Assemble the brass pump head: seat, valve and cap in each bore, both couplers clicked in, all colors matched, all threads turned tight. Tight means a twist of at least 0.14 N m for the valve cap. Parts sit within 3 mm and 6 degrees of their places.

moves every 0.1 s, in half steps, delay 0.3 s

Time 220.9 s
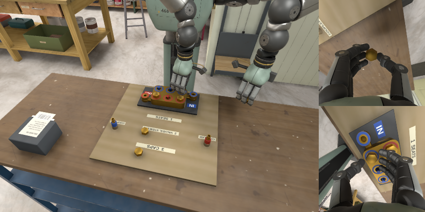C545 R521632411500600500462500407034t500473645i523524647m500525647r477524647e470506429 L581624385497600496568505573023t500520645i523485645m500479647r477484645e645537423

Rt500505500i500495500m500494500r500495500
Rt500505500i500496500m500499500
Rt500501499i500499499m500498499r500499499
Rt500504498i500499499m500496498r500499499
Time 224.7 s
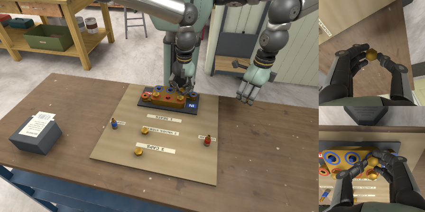C545 R520634411500600500596500472022t500482644i523511644m500522647r477510644e453533417 L581624384497600496568505573023t500520645i523485645m500479647r477484645e645537423

R499498504500546500500
R501498504500546500500
R501498504500546500500
R501498504500546500500e500506498
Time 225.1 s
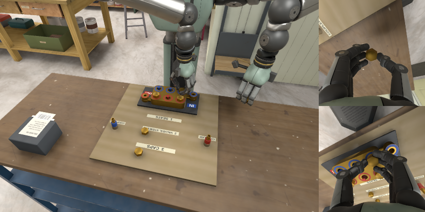C545 R520634411500600500579500439022t500482644i523511644m500522648r477510644e453534417 L581624385497600496568505573023t500520645i523485645m500479647r477484645e645537423

R501498504500546500500
R501498504500546500500e502502500
R501498504500540500500e502488502
R501496504500532500500
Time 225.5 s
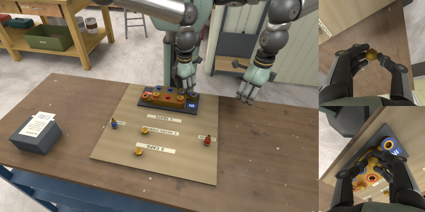C545 R520634411500600500553500415022t500482644i523511644m500522648r477509644e453536416 L581624385497600496568505573023t500520645i523485645m500479647r477484645e645537423

R499498504500520500500i500499500m500484495
hold
hold
R498498502500500500500
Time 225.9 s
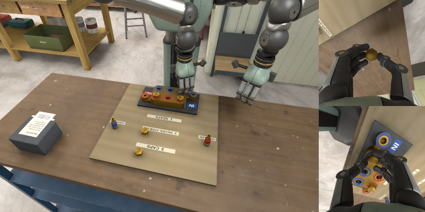C545 R520634412500600500528500404022t500482644i523511644m500522648r477509644e453535417 L581624385497600496568505573023t500520645i523485645m500479647r477484645e645537423

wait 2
Rt500505499m500492498
Rt500501500m500499500
Rt500499500i500501500m500501500r500501500
hold
Rt500499499i500502500m500501499r500502500
Rt500499499i500502500r500502500
Rt500495500i500506501m500505500r500506501
Rt500492500i500510501m500504499r500511501
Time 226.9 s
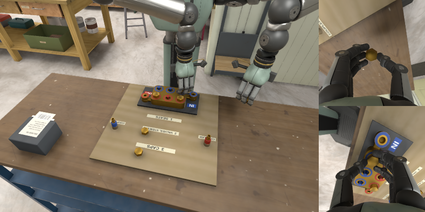C545 R520634412500600500527500404026t500480644i523511644m500524648r477511644e453535417 L581624385497600496568505573023t500520645i523485645m500479647r477484645e645537423

Rt500494501i500511502m500502500r500511502
Rm500498499r500509501
Rt500499501i500505501r500505501
hold
hold
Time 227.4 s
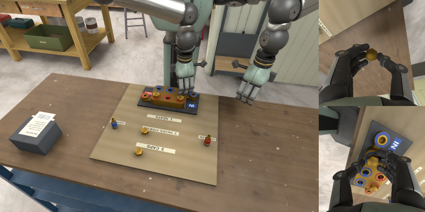C545 R520634412500600500527500404035t500474645i523522646m500527647r477522646e453535417 L581624385497600496568505573023t500520645i523485645m500479647r477484645e645537423

Rr500503501
R500492502500484500500
R500482500500454500500
R500480500500426500500e503466507
R498486502500406500500r500502500e508464509
R498492502500396500500r500501500e510470508
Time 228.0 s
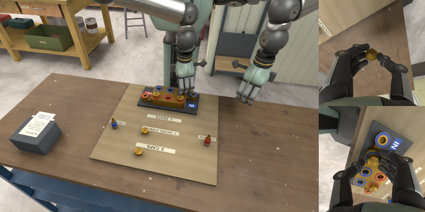C545 R521633412500600500536500407034t500474645i523524646m500525647r477524647e453533417 L581624385497600496568505573023t500520645i523485645m500479647r477484645e645537423

R498496502500394500500r500499500e509476506
R498500500500394498500
R498500502500394498500e512474508
R496500503500394500500
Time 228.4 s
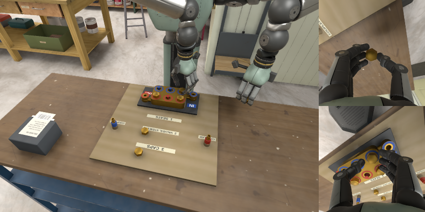C545 R521631411500600500588500452034t500474645i523524646m500525647r477526647e455526419 L581624385497600496568505573023t500520645i523485645m500479647r477484645e645537423

R498498502500394500500
R499504504500400500500
R499516504500414500500e519488504
R498518502500440500500t500504500i500497501m500496500r500496500
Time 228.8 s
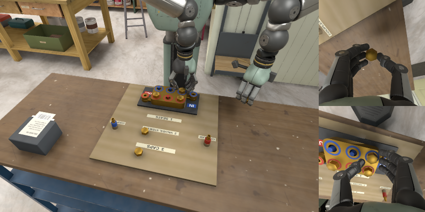C545 R521631411500600500596500529034t500474645i523524646m500525647r477524647e457521421 L581624385497600496568505573023t500520645i523485645m500479647r477484645e645537423

R498510502500472500500t500505500i500496501m500495500r500494500
Rt500505500i500496500m500495500
Rt500505500i500494500m500495500r500495500
Rt500502500i500499500m500499500r500499500
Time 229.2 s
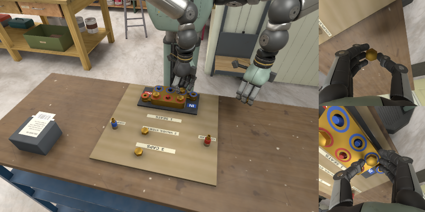C545 R521634411500600500566500575031t500475645i523523647m500524647r477523647e460519421 L581624385497600496568505573023t500520645i523485645m500479647r477484645e645537423

R498498502t500506498i500497499m500498499r500497499
Rt500511496i500496498m500495498r500496498
Rt500513495i500494498m500493498r500494498
R498498502500510498500
